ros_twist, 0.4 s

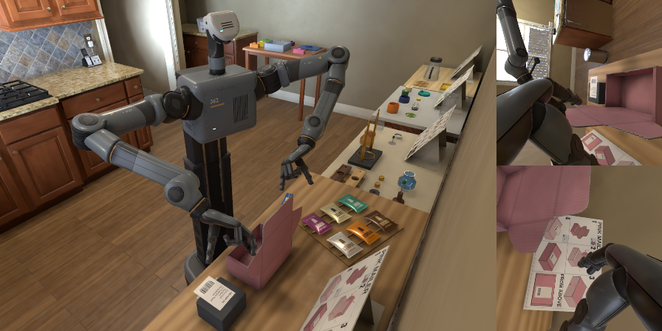R 600 -309 299, 60 -22 -77, 35 94 0, 96, tips 17 -13 122, 29 106 123, 6 107 125, -13 40 67. L 467 53 304, 59 -21 -78, 29 96 -4, 64, tips 17 8 123, 28 -100 126, 6 -44 75, -13 -40 67. Base. Camera 1124 -607 971, -69 48 -54, 58 82 -2

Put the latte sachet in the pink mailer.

right_twist: {linear: {x: 0.000, y: 0.000, z: 0.000}, angular: {x: 0.00, y: 0.00, z: 0.00}}
right_gripper: {position: 0.096}
right_thumb: {thumb_x: 0.000, thumb_y: 0.000, thumb_z: 0.000}
right_index: {index_x: 0.000, index_y: 0.000, index_z: 0.000}
right_middle: {middle_x: 0.000, middle_y: 0.000, middle_z: 0.000}
right_ring: {ring_x: 0.000, ring_y: 0.000, ring_z: 0.000}
left_twist: {linear: {x: -0.027, y: 0.198, z: -0.139}, angular: {x: -0.01, y: 0.03, z: 0.23}}
left_gripper: {position: 0.064}
left_thumb: {thumb_x: 0.000, thumb_y: 0.000, thumb_z: 0.000}
left_index: {index_x: 0.000, index_y: 0.000, index_z: 0.000}
left_middle: {middle_x: 0.000, middle_y: 0.000, middle_z: 0.000}
left_ring: {ring_x: 0.000, ring_y: 0.000, ring_z: 0.000}
cmd_vel: {linear: {x: 0.000, y: 0.000}, angular: {z: 0.000}}
